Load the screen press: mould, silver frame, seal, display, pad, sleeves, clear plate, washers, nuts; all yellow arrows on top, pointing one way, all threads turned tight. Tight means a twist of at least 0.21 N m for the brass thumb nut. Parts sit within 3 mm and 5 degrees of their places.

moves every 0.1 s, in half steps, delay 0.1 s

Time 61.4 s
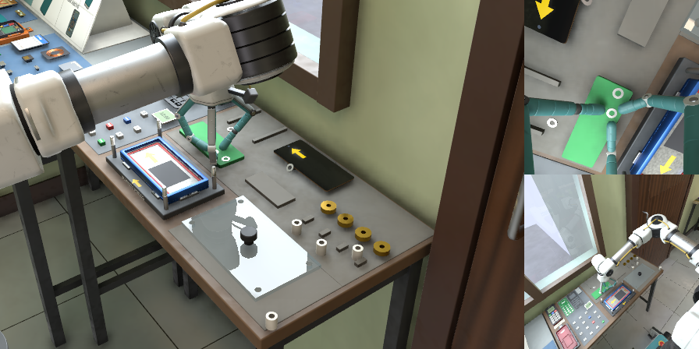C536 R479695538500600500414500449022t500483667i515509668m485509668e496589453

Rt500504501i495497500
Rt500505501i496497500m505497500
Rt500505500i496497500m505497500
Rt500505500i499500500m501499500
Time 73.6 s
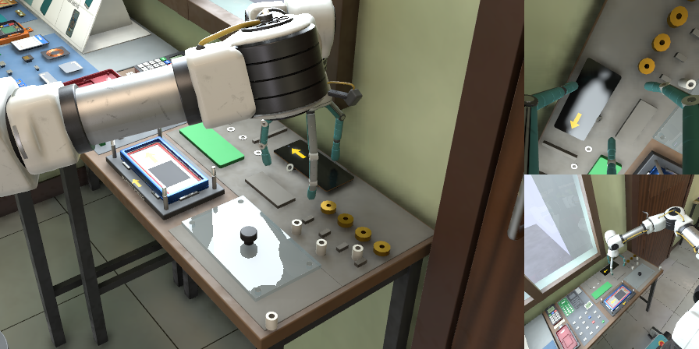C536 R523684517501600501419501441132t500428700i562536699m437537699e503587430

hold
hold
hold
R497498500500500500500
R497498500
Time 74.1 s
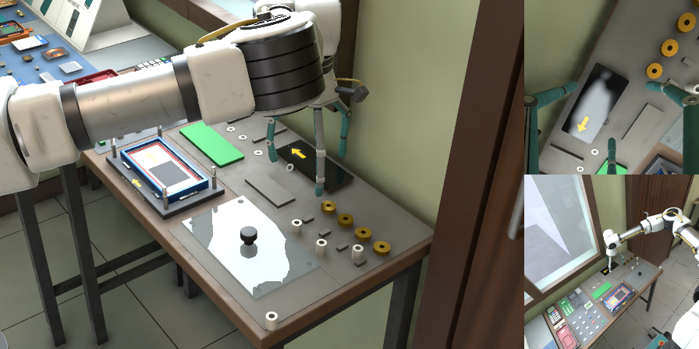C536 R525684518501600501419502441134t500427700i564536700m437537699e503587431

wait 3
R492498497
R476498485
R457496472t500497500i503502500m497501501
R440496458e504484453
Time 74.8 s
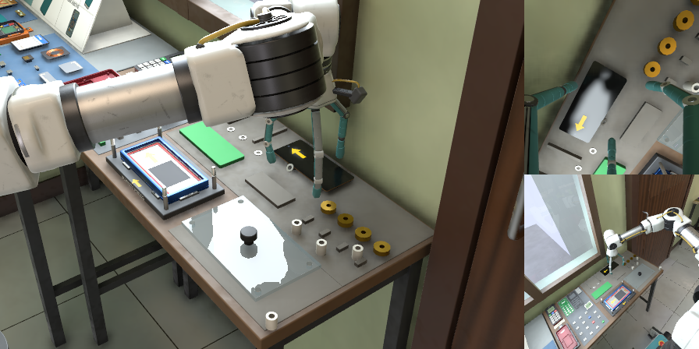C536 R522684517502600501419502441135t500426700i564537700m436537699e503586429

R431496454e504486453
R432494469497500503500m499500500e501488473
R438490492494500509500e499494501
R434486519490500513500e494498537
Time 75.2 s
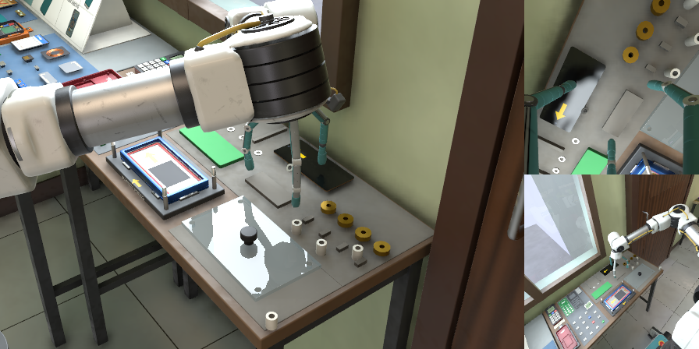C536 R512684511500600500419500441140t500424700i566538700m434538700e504584423

R427480540487500518500e489496565
R422480547486500520500
R429484545487498518500
R449498531490498513500
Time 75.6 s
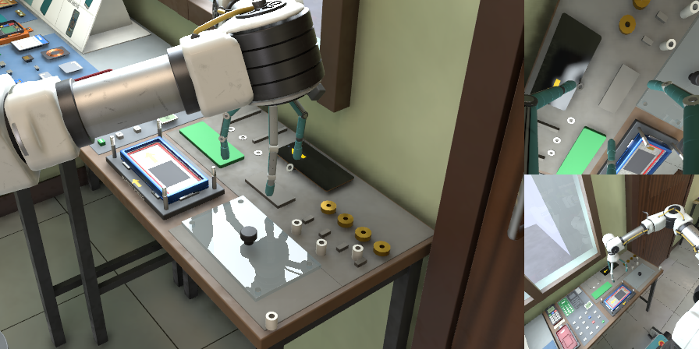C536 R500681517491599493420488441140t500424700i566538700m434538700e502583434

R469510520494500509500
R484512507
hold
hold
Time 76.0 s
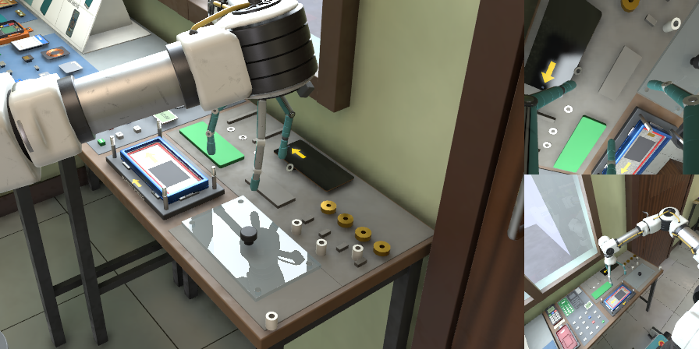C536 R496683519487599490421484441140t500424700i566538700m434538700e501585437

hold
R497504500
R497508500
R497512500
R497512500
